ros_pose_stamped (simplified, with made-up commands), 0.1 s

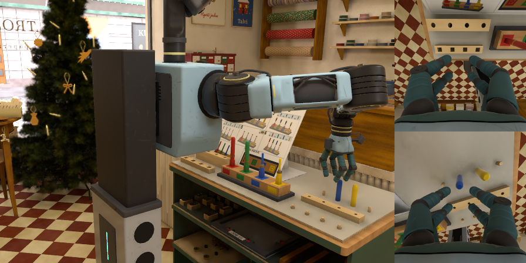R 511 -246 101, 0 1 -100, -34 -94 -1, 32, tips 18 -24 131, 19 24 131, -19 24 131, -19 -23 131. L 371 281 195, 0 -1 -100, 0 -100 1, 30, tips 18 23 131, 19 -23 131, -19 -23 131, -19 23 131. Base. Camera -482 -801 481, 59 77 -23, 79 -61 1
right_pose: {position: {x: 0.5113, y: -0.2465, z: 0.1011}, orientation: {x: -0.985, y: 0.172, z: 0.000, w: 0.003}}
right_gripper: {position: 0.0321}
right_thumb: {thumb_x: 0.0183, thumb_y: -0.0243, thumb_z: 0.1313}
right_index: {index_x: 0.0186, index_y: 0.0240, index_z: 0.1307}
right_middle: {middle_x: -0.0186, middle_y: 0.0241, middle_z: 0.1308}
right_ring: {ring_x: -0.0186, ring_y: -0.0235, ring_z: 0.1311}
left_pose: {position: {x: 0.3707, y: 0.2808, z: 0.1947}, orientation: {x: 1.000, y: 0.002, z: 0.000, w: 0.003}}
left_gripper: {position: 0.0301}
left_thumb: {thumb_x: 0.0181, thumb_y: 0.0230, thumb_z: 0.1306}
left_index: {index_x: 0.0186, index_y: -0.0233, index_z: 0.1311}
left_middle: {middle_x: -0.0186, middle_y: -0.0226, middle_z: 0.1313}
left_ring: {ring_x: -0.0186, ring_y: 0.0228, ring_z: 0.1312}
base: {forward: 0.0000, left: 0.0000, turn_left: 0.000}

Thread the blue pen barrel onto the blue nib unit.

right_pose: {position: {x: 0.5114, y: -0.2458, z: 0.0985}, orientation: {x: -0.985, y: 0.172, z: 0.000, w: 0.003}}
right_index: {index_x: 0.0186, index_y: 0.0243, index_z: 0.1306}
right_middle: {middle_x: -0.0186, middle_y: 0.0241, middle_z: 0.1307}
right_ring: {ring_x: -0.0186, ring_y: -0.0238, ring_z: 0.1312}
left_pose: {position: {x: 0.3706, y: 0.2809, z: 0.1948}, orientation: {x: 1.000, y: 0.002, z: 0.000, w: 0.004}}
left_gripper: {position: 0.0300}
left_thumb: {thumb_x: 0.0181, thumb_y: 0.0238, thumb_z: 0.1305}
left_index: {index_x: 0.0186, index_y: -0.0233, index_z: 0.1312}
left_middle: {middle_x: -0.0186, middle_y: -0.0224, middle_z: 0.1312}
left_ring: {ring_x: -0.0186, ring_y: 0.0231, ring_z: 0.1312}
